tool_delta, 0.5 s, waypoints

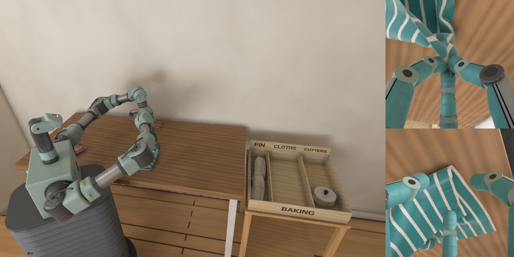R -272 915 1100, 0 100 0, -94 0 -34, 52, tips 0 -34 147, 30 17 147, -30 17 146. L -305 880 1367, 17 98 -3, -60 13 79, 0, tips 0 6 147, 6 -7 148, -7 -7 148. Base. Camera 1880, -1 55 83, 100 2 0

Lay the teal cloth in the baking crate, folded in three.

R500500500500500500501t500501499i500501500m500500500 L539535538515488490513t500482489i479515484m520514485 B500500500
